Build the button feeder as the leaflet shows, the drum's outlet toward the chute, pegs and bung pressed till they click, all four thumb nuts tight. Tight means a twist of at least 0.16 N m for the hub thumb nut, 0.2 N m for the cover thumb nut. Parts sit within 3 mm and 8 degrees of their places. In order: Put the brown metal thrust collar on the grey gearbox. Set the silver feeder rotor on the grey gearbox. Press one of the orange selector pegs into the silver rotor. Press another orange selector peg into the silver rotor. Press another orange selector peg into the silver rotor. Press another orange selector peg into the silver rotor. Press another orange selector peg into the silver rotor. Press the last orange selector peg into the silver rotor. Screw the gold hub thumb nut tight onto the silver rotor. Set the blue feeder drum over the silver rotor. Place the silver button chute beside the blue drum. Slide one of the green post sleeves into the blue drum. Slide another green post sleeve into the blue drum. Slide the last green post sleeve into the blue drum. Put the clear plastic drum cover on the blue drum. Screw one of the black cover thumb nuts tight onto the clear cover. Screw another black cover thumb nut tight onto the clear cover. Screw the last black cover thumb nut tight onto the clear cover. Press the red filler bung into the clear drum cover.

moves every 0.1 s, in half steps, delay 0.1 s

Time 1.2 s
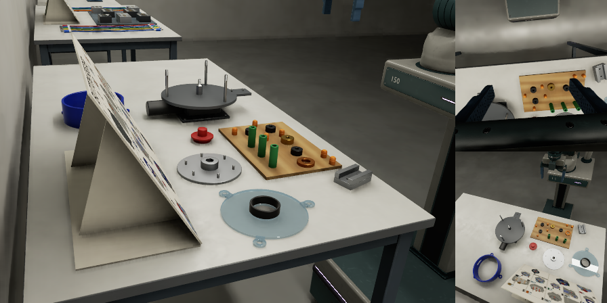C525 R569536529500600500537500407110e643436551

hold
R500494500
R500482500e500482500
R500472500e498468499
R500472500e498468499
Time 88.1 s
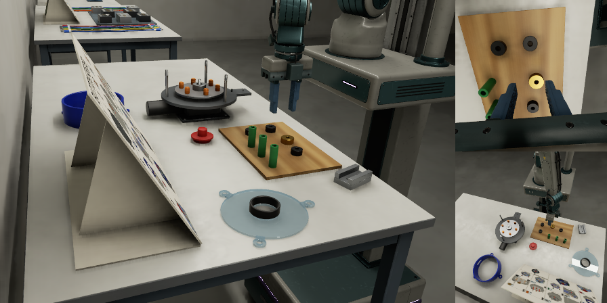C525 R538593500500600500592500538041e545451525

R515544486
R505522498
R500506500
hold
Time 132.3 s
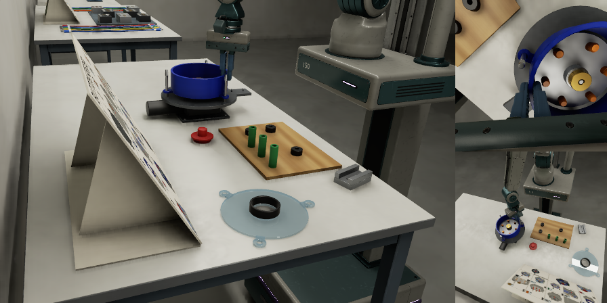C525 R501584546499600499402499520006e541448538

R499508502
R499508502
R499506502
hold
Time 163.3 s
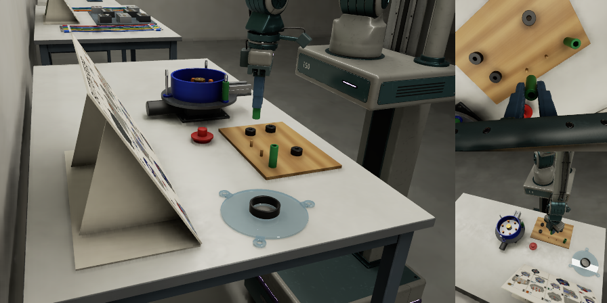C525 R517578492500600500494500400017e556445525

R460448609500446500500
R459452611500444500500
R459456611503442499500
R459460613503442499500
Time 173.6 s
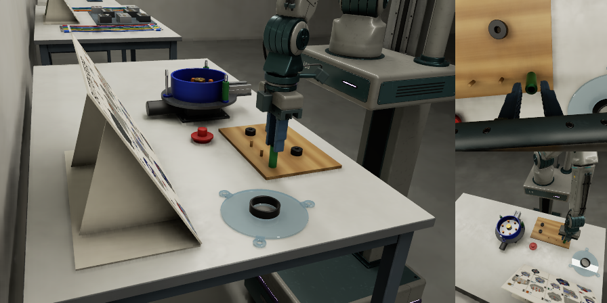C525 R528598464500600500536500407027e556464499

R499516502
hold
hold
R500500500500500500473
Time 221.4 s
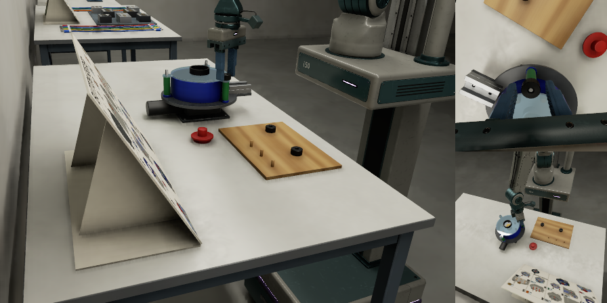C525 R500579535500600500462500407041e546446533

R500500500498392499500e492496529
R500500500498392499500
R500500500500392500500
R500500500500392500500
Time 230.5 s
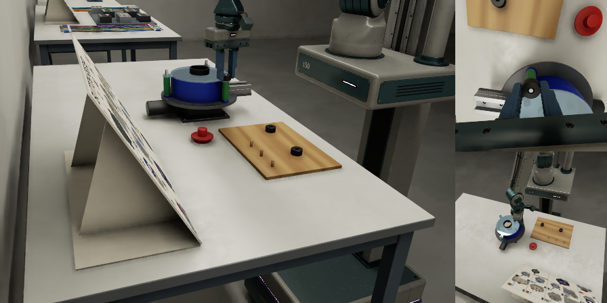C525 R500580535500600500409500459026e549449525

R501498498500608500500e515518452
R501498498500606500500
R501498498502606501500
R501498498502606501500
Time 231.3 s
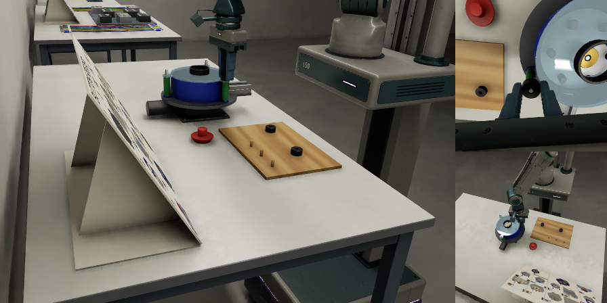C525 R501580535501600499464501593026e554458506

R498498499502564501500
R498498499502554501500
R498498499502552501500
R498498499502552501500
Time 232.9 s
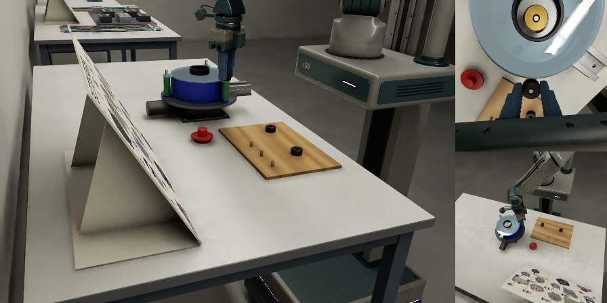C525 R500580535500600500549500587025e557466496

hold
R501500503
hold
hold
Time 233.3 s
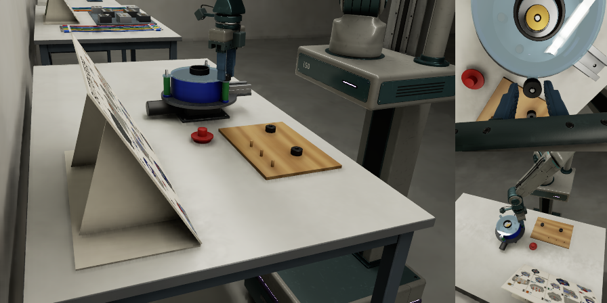C525 R500580535500600500549500587036e557466496

hold
R502478501500498500500
R503456499500494500500
R508452494500482500500
R514462490500472500500
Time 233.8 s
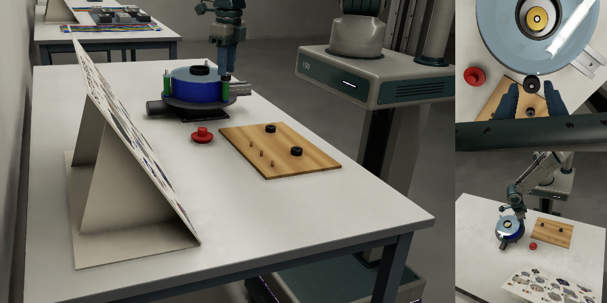C525 R501574535500600500545500589036e562462499

R515472488500466500500
R517480489501464498500
R517486489501466498500
R514492490500468500500
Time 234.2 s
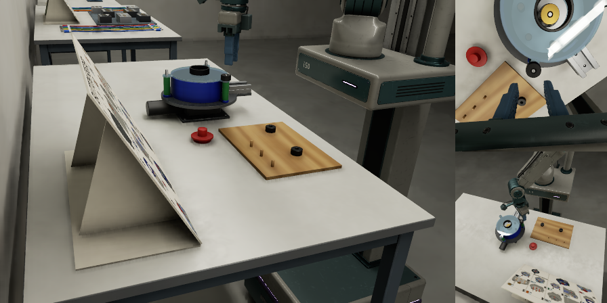C525 R504568532501600500521500598036e568456502

R514496490500468500500
R514498490498468499500
R517500489498466499500
R519502488500462500500
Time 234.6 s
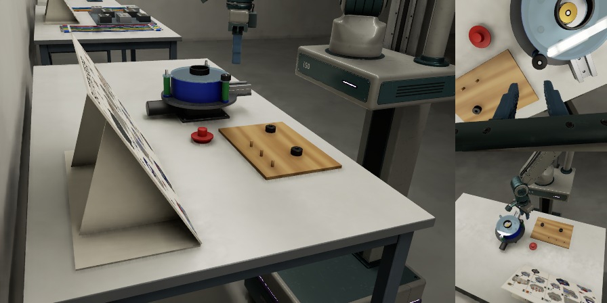C525 R508567530500600499497501600036e571452506

R520504486500458500500
R522508486501454498500
R522514485500448500500
R526518481500442500500
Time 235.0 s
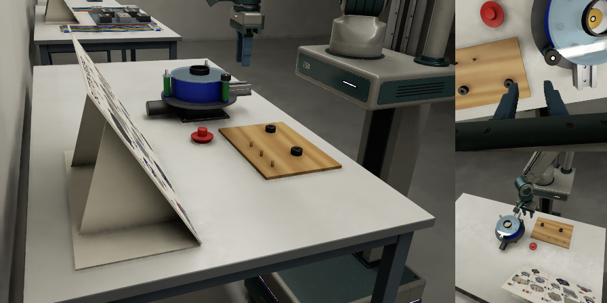C525 R512569527501600500464500593036e573448510

R528520480500440500500
R530524481500440500500
R527526482498440499500
R527530482501440498500e488498504
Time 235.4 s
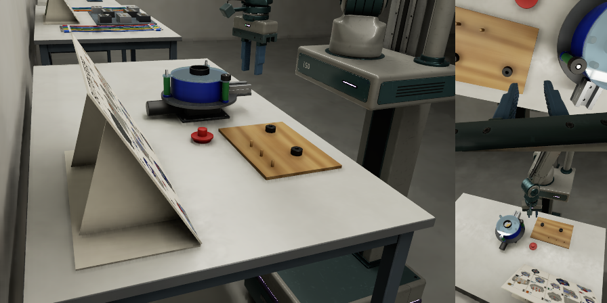C525 R518574523500600500426500568036e572446514

R528534480501440498500e485502499
R530538481500440500500e480504502
R529542483498440499500e473508503
R527546482498440499500e464512500
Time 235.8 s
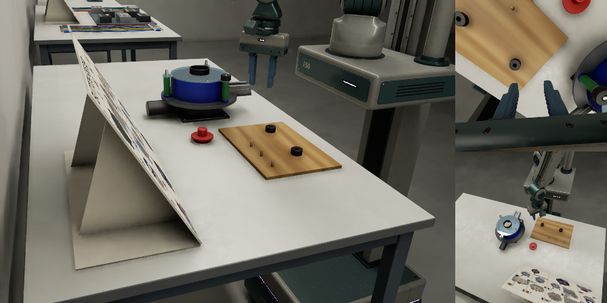C525 R525582519500600500404500528036e567447513

R527556482500442500500e450518497
R525562483500448500500
R517558489499464497500
R510548495499480497500
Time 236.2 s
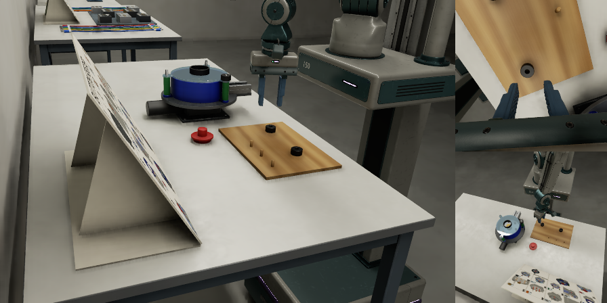C525 R530594515500600500401500488036e555452513

R505528498500490500500
hold
hold
hold
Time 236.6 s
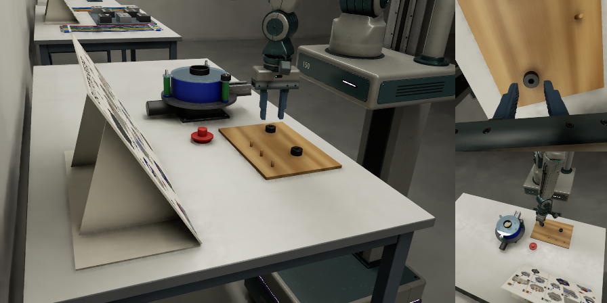C525 R531599514500600501402500481036e550455514

R499512502
R499522502498500499500
R497526501
R500524500
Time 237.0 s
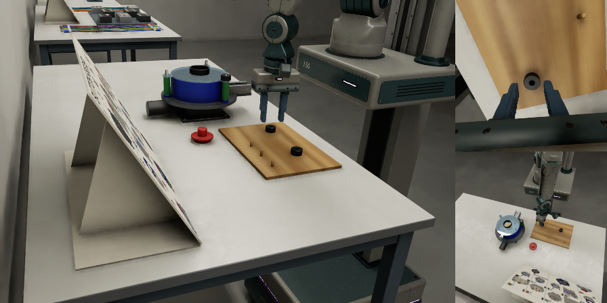C525 R531602515500600500402500481036e541457519

R503524499
R501520498
R498512499e466514531
Re482506521
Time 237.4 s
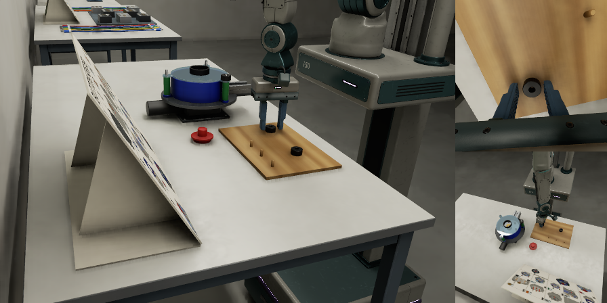C525 R531607515500600500402500481036e531461525

Re495500507
Re500498500
Re500500500
R500500500500500500464e500500500
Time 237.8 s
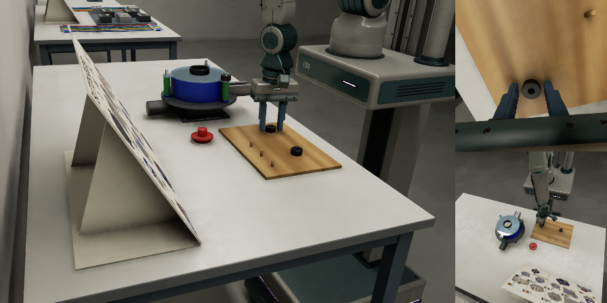C525 R531607514500600500402500481036e531462526

Re500500500
Re500500500
Re500500500
Re500500500
Re500500500
Re500500500
Re500500500
Re500500500
Re500500500
Re500500500
R499498502
R499482504500496500500
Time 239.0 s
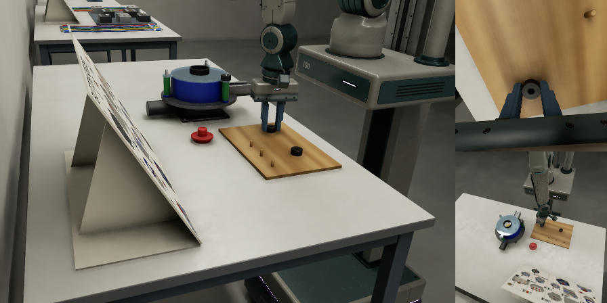C525 R531607514500600500402500481025e531461526

R496462505500492500500
R489442513499472502500
R480426527499444502500
R470428544500424500500
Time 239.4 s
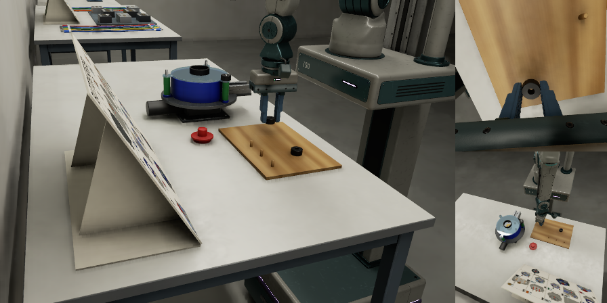C525 R529598516500600499406499465025e551452518

R466438549503416499500
R466448548503412499500
R465454545502410501500
R464458549500412500500
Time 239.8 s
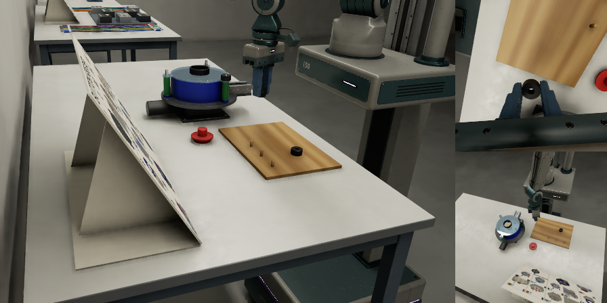C525 R522584527500600499446500416025e556444528

R465460547500412500500
R465462547500412500500
R465464547500412500500
R465466547500412500500
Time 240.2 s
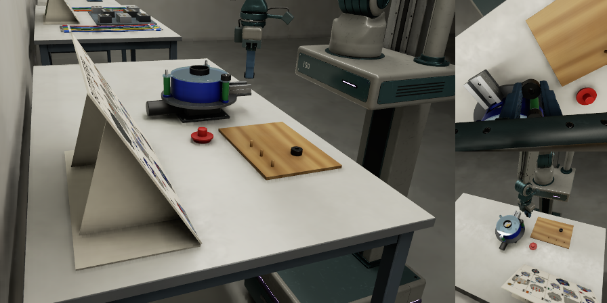C525 R514575537500600499510499401025e556439541

R467468546502412501500
R465470545502412501500
R465472547500412500500
R465474547500412500500
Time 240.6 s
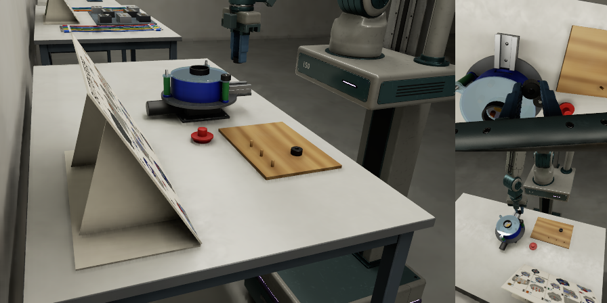C525 R506568547500600500570500428025e556437551

R466476548500410500500
R467478546500410500500
R465482547500412500500
R466490543502418501500e484506522
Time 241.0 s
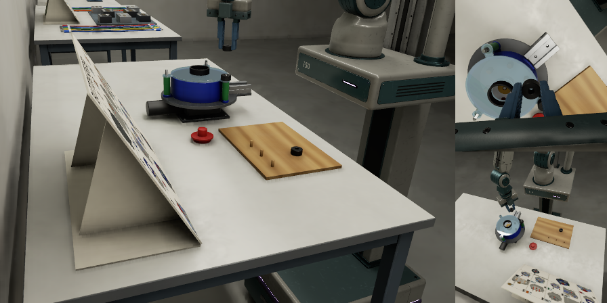C525 R499563558500600499599500488025e554437559

R472498539502426501500e483508517
R475504534500434500500e480508521
R476508532500442500500
R477520530500444500500
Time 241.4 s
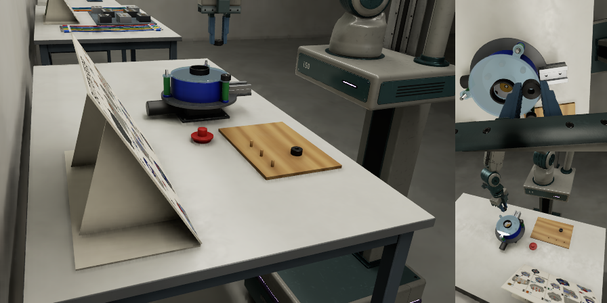C525 R493563566500600500591500541025e550439563

R477530528499444502500
R483538524499454502500
R490542516500470500500
R495530507500486500500
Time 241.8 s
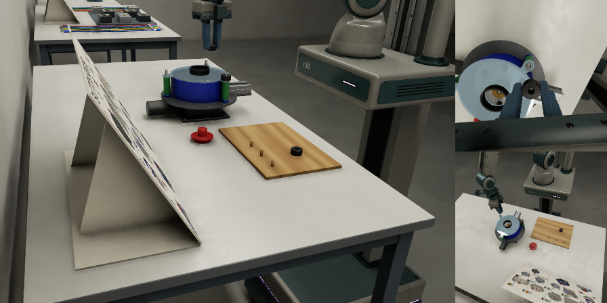C525 R488570572500600500571501571025e542443569

R497512501
hold
R500500500500500500500
hold
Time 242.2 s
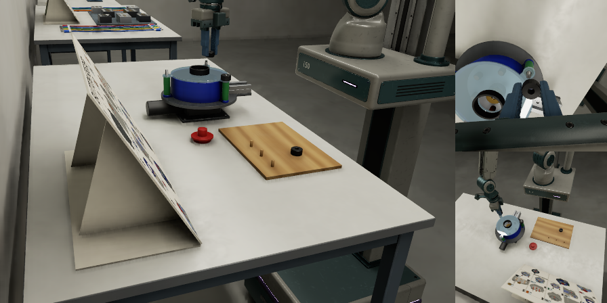C525 R488573572500600500568501573025e541444569

R499502502
R497504503
R492508504
R492508504
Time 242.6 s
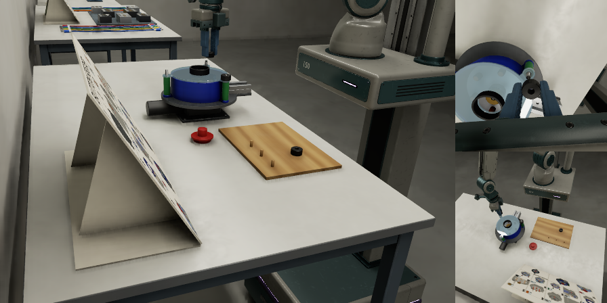C525 R487573573500600500568500573025e540445569

R492508504
R492508504
R495506502
R497506501
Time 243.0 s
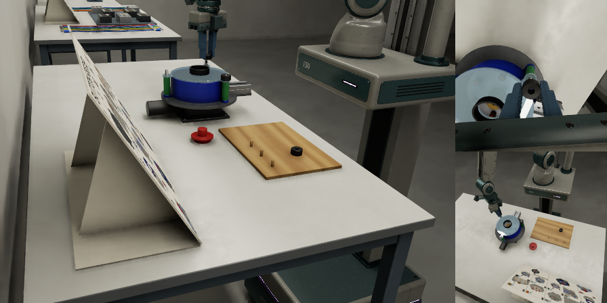C525 R485575573500600500568500573025e538446570

R500506500
R500506500
R500508500
R500510500
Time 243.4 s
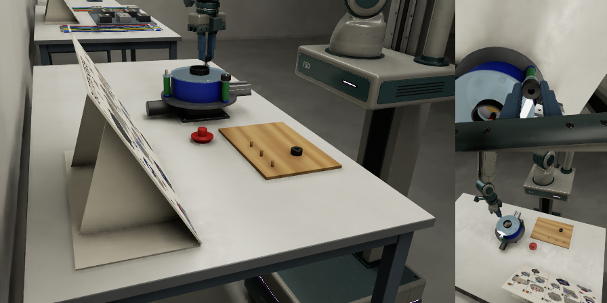C525 R485577573500600500568500573025e536447570

R500510500
R500506500
R500504500
hold
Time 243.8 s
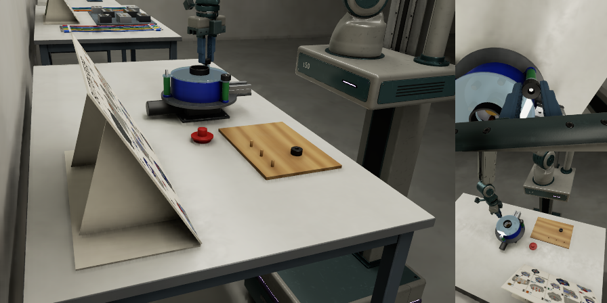C525 R485578573500600500568501573025e535448570

hold
R502502501503544499500
R502502501502588501500
R502502501500604500500
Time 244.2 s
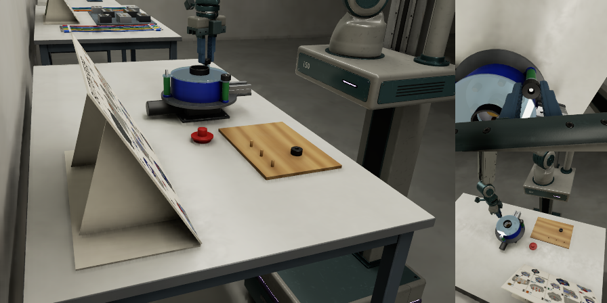C525 R485578573500600500582500557025e535448567

R502502501500606500500e494504458
R502502501500608500500
R502502501500608500500
R502502501502608501500
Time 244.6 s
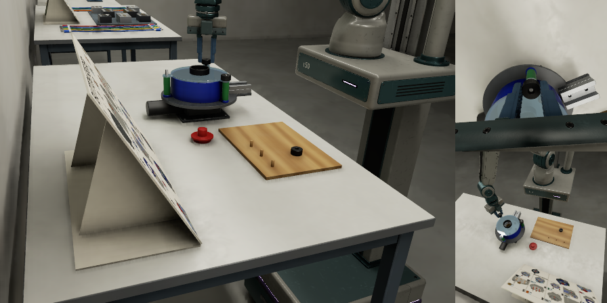C525 R485579573500600500598500481025e534448559

R502502501502608501500
R500502500500606500500
R500502500500606500500
R500502500502608501500e496514452
